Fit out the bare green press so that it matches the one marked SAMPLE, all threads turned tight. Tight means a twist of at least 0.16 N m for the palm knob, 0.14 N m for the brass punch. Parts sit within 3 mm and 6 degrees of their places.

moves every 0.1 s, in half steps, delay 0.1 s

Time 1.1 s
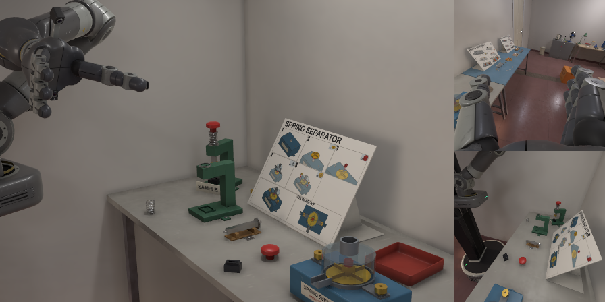C516 R439541509567521428428494431153t500408676i530590678m500590678r470590678e409523656

hold
Ri500503499r500503499
Ri500513494r500513494
Ri500520490r500520490
Ri500528483r500528483
Ri500522485r500522485
Ri500512491r500512491
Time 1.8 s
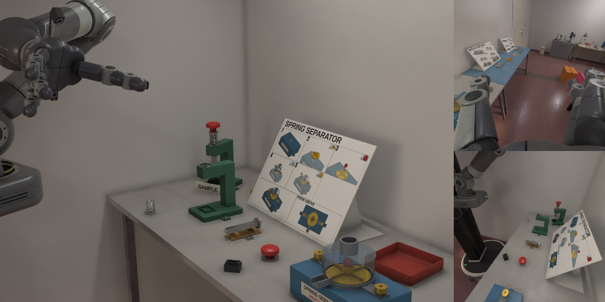C516 R439541509567521428428494431153t500407676i530615665m500590678r470615665e409523656

Ri500506495r500506495
Ri500503497r500503497
Rt500501500m500499500
R500500500502496502500t500509500i500502498m500491500r500502498
R500500500504490506500t500512500m500488500
R500504500507482512500t500511499m500489499
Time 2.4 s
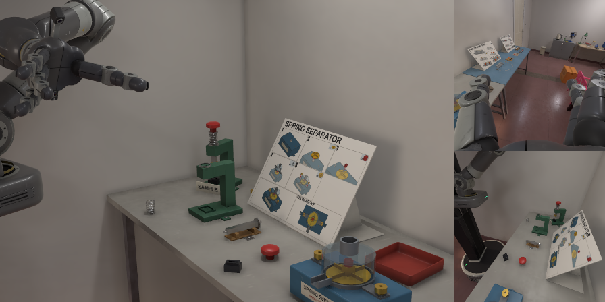C516 R439541509567521429429493430153t500410676i530621660m500587679r470621660e408522655

R502510504509472516500t500509499m500490499
R507520512509466520500t500508500m500489500
R511532521509460524500t500507500m500488500
R518546535509458526500t500507500m500488500
R520560545507458526500t500507500m500488500
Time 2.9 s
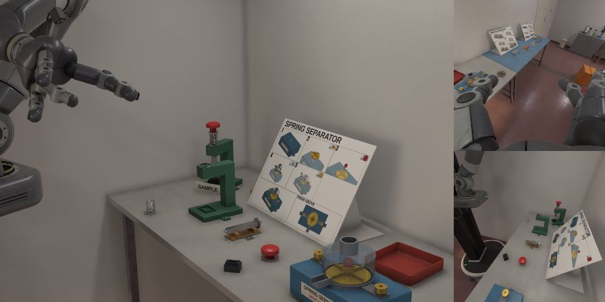C516 R441546512579538452452489413120t500425676i530622660m500568678r470622660e395504643

R525570553505460522500t500507500m500488500
R527574557503462518500t500508500m500488500
R527578559501466516500t500509500m500488500
R527576561501470514500t500509499m500488500
R527576563501472514500t500510499m500488500e479484473
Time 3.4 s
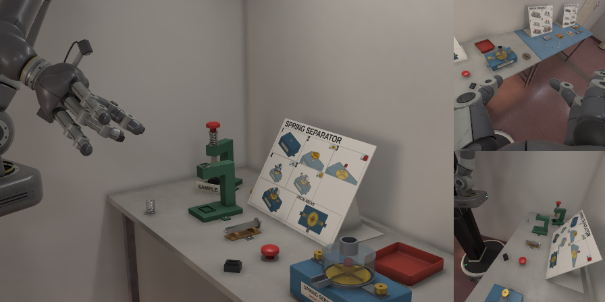C516 R448566528582555483489486402092t500435676i530622660m500550678r470622660e384494632

R527578561501474512500t500510500m500495500
R527576559501476510500t500510500m500495500
R527576561500478508500t500510500m500496500
R529576563498478508500t500512500
R529576561498478506500t500512500e512498461
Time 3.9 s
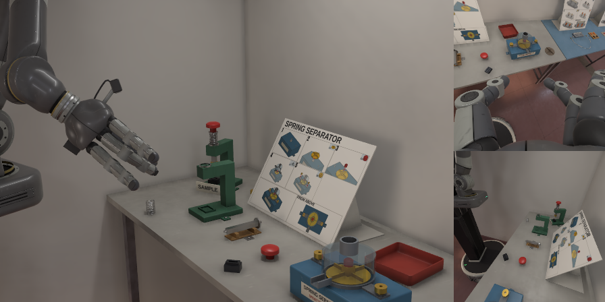C516 R456588546578563503515486402068t500449676i530622660m500539678r470622660e379490623

R527576559500478506500t500503500i500502498m500494499r500502498e543512474
R529578559500478506500t500509498i500499500m500483496r500499500e568524490
R531578560500478506500t500502500i500503497m500498500r500503497e578534500
R531576560500478506500t500510499i500502498m500493499r500502498e580540506
R531576560500476504500t500501501i500506495m500510502r500506494e581546508
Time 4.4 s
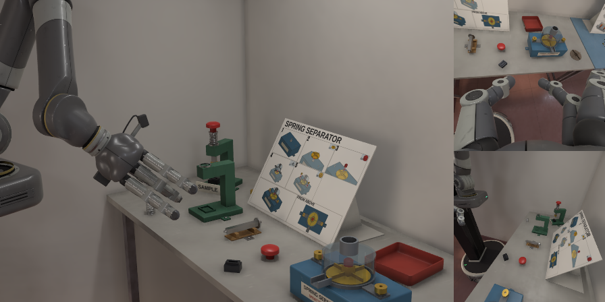C516 R464610563572567519537487408044t500460675i530619662m500527676r470619662e392494617

R533576560500474504500i500503497r500503497e578550506
R535576558500474504500i500505496e576554506
R537574558500472504500i500503497r500503497
R541574558500468504500r500503497
R543574558502464504500r500503497
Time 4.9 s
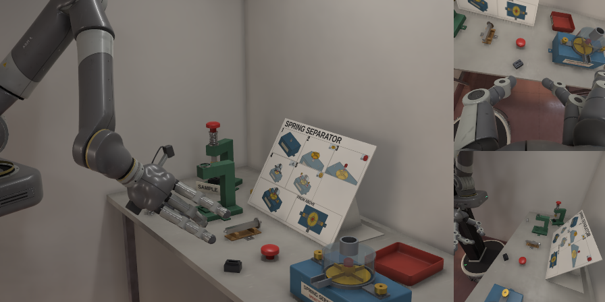C516 R474631580562570536559489420052t500462676i530623658m500536678r470618663e414509618

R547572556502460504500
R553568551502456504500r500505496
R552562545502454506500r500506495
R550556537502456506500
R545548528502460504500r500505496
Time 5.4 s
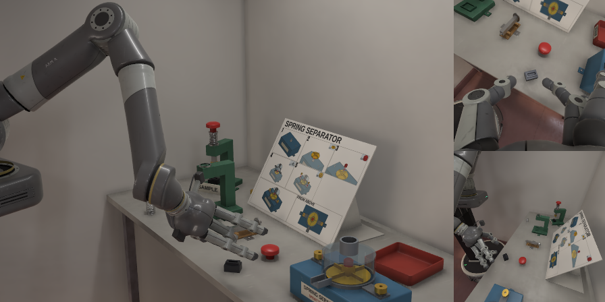C516 R487650596539571559586494450052t500461676i530625657m500537678r470618663e431528615

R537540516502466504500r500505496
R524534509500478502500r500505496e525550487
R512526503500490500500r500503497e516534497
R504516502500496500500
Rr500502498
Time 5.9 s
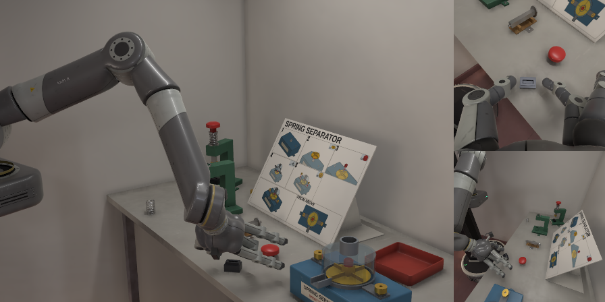C516 R495661601519571568597497475052t500461676i530625657m500537678r470623659e439543610

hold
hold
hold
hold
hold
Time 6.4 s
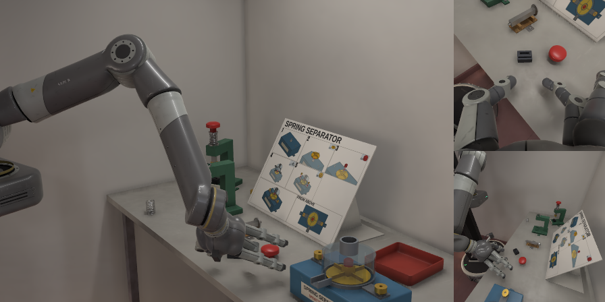C516 R495662601519571568597497476052t500461676i530625657m500537678r470625657e440544610

R512498507500498500500
R527498517500496500500
R547498528500494500500
R562496537500490500500
R568496541500488500500
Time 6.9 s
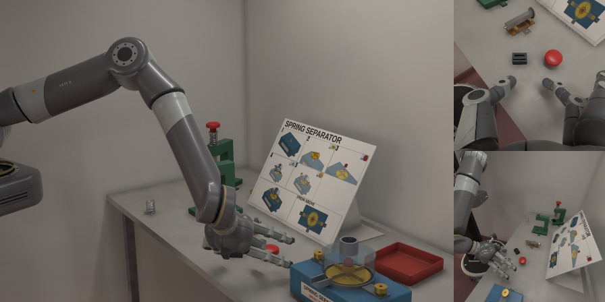C516 R501662604517571569598498478052t500461676i530625657m500537678r470625657e441546611

R568498541500488500500
R556502533500490498500e512542505
R539504524500494498500
R527502517500498498500
R519502511
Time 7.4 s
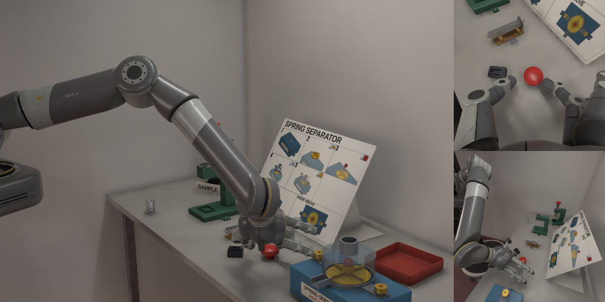C516 R517662614509571570599498489052t500461676i530625657m500537678r470625657e444557612

R508502506500500498500
hold
hold
hold
hold
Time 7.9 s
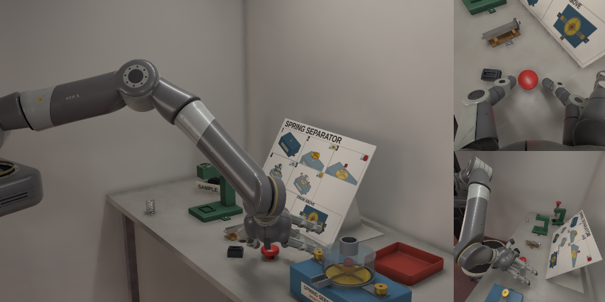C516 R520662616509571570599497490052t500461676i530625657m500537678r470625657e444558612

R488496503
R474492507
R455488514
R439486517500502502500
R435490517
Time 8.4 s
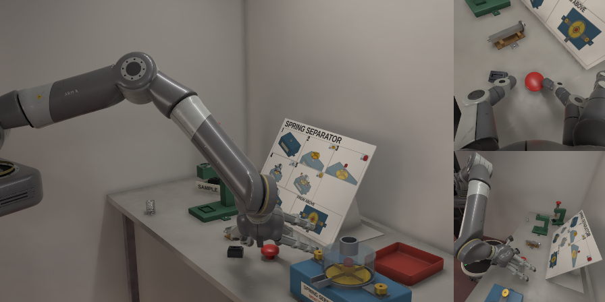C516 R514660617510571570599497489052t500461676i530625657m500537678r470625657e442553614

R439496517500502500500e483464525
R451506515e489480521
R464514510500502502500
R476514505
R484510503
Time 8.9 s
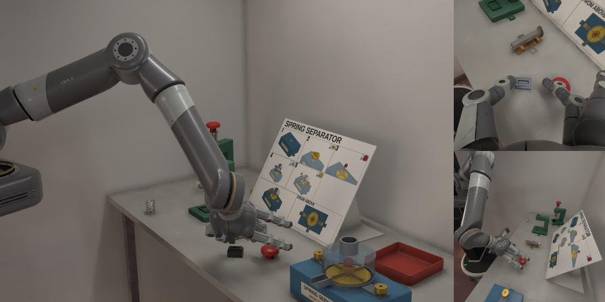C516 R499661621512571570599497486052t500461676i530625657m500537678r470625657e438543620

R492504502
hold
hold
hold
R498500500500502500500
hold
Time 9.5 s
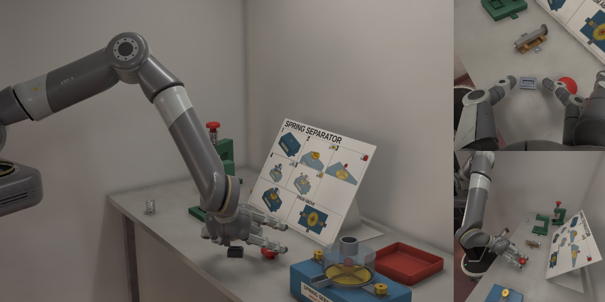C516 R497662622511571570599498486052t500461676i530625657m500537678r470625657e438543621

R500500500
hold
R500502500
R498510504
R498522508
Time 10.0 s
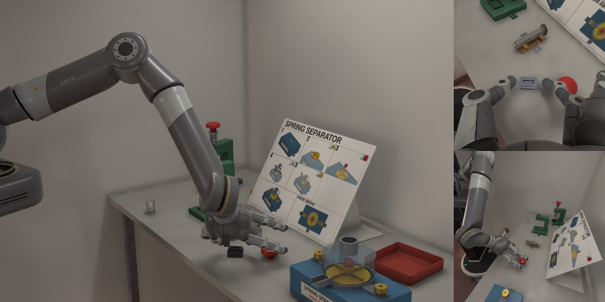C516 R497662622512571570599498485052t500461676i530625657m500537678r470625657e438543621

R500532508
R500534506
R500528502
R500518500
R498514500
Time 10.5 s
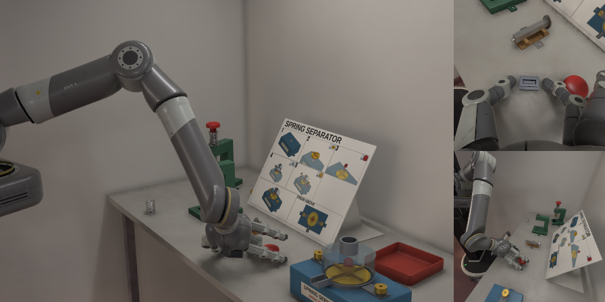C516 R497669624512570570599498486053t500461676i530625657m500537678r470625657e440548621

hold
hold
Rt500505500m500495500
hold
Rm500495500
Rm500495500
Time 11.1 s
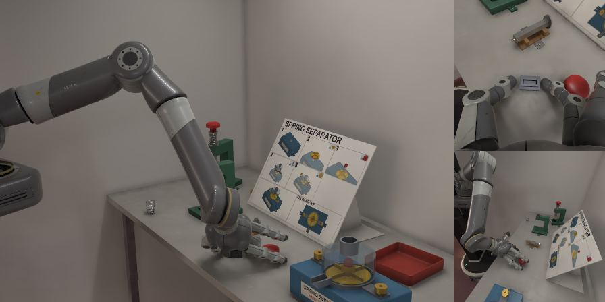C516 R497669624511570570599499486048t500462676i530625657m500533678r470626656e440549620

Rt500505500m500495500
Rt500500501m500495500
Rt500502500i500499501m500497499r500498502
Rt500505499i500495505m500494498r500494506
Rt500508498i500493506m500491497r500493506
Ri500493506r500492507
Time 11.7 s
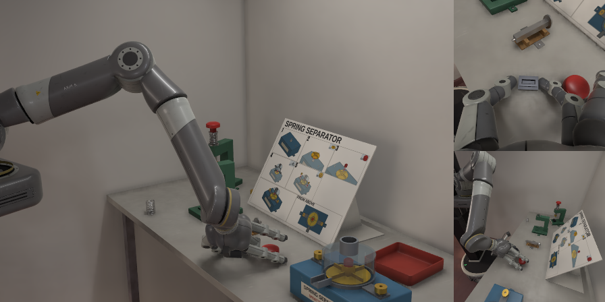C516 R497669624511570570599499486042t500462676i530624658m500527677r470625657e440549620

Rt500510498i500492506m500493498r500489509
Ri500492506r500488509
R498506500i500492506r500489509
R496492502498502502500i500492505m500494499r500489508
R485476513496510504500t500508499i500492505m500492498e482470533
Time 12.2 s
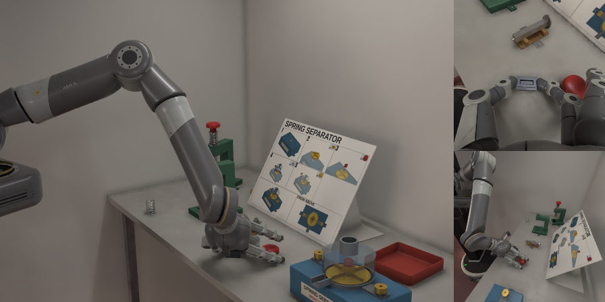C516 R497669623513571570599496485036t500465675i530612667m500524676r470617664e440548621

R469462526492520504500m500490497
R458460540486528505500t500507499i500494503m500489497
R449466553484534507500e428426586
R443474565486538507500i500495502e416430586
R444478579490540505500i500495502r500505497e408440589
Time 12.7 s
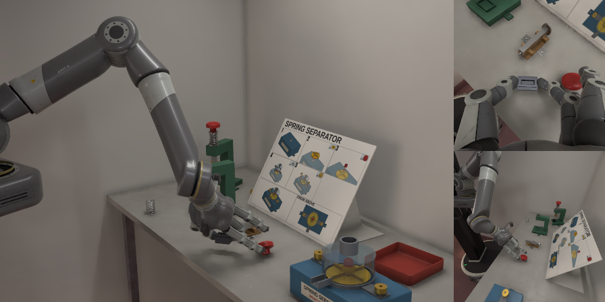C516 R489661631524577559594497465036t500466676i530601673m500525677r470603673e428533637

R447482589494538502500i500495502
R451488595498534500500
R453492595502532498500
R455494594506528496500
R457498596508526494500
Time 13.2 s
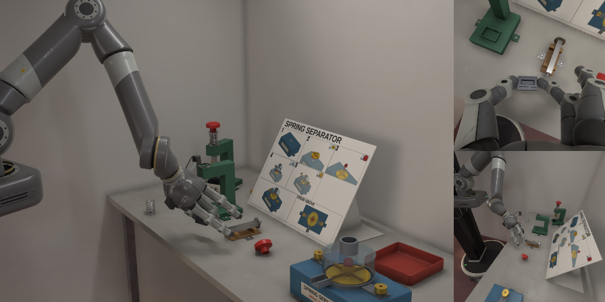C516 R475657655541580544576497435035t500466676i530596676m500524677r470608671e403521660

R459502598508526492500
R463506598508524492500
R473512596505522490500
R486516587505520490500
R502518572504514492500
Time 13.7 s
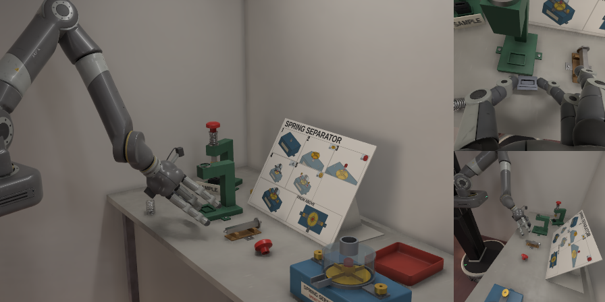C516 R465658682556574538558498418035t500466676i530595676m500524677r470608670e379524677

R515518551504508496500e468544538
R520514531502504498500e483536527
R515508515e493526516
R506502506
hold
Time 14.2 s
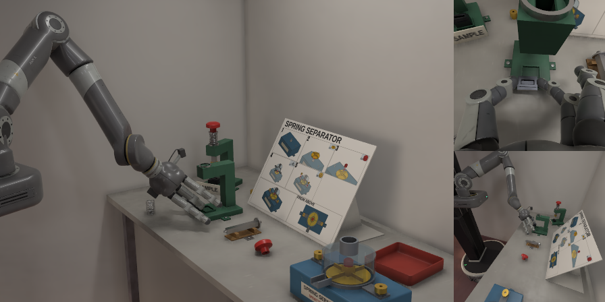C516 R468663694561571534551498414035t500466676i530595676m500524677r470608670e370533687

hold
R500500498
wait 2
R512496503
R526494509
R535494510502502500500
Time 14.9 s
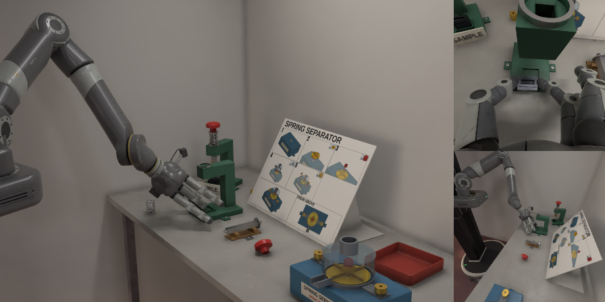C516 R470662695562571535551497414035t500466676i530595676m500524677r470608670e371534687

R533496510
R518502507
R506510504
R502512502
R500512500
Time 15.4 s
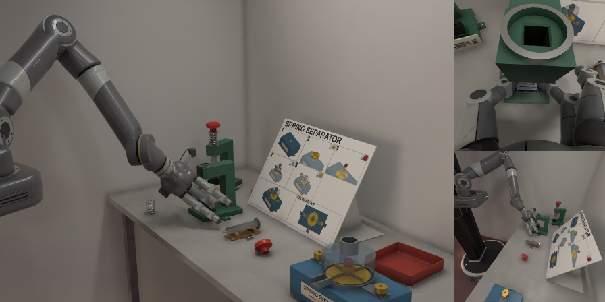C516 R476664697562571535551498414035t500466676i530595676m500524677r470608670e375535686

hold
hold
hold
hold
R500500500
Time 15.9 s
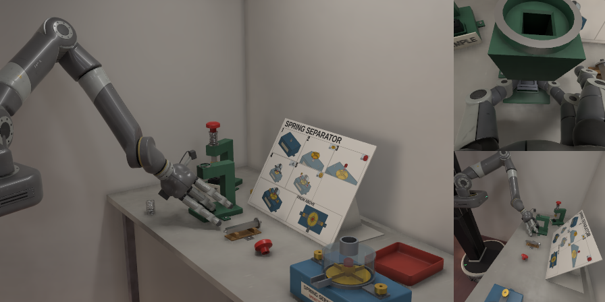C516 R476665697562571535550498414035t500466676i530595676m500525677r470608670e375537687

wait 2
Rt500503499m500494498
Rt500501500m500499500
Rt500498500m500501500
Rt500497500m500503500
R492490496t500496500m500504500
R482480491t500495500i500508496m500508500r500505497
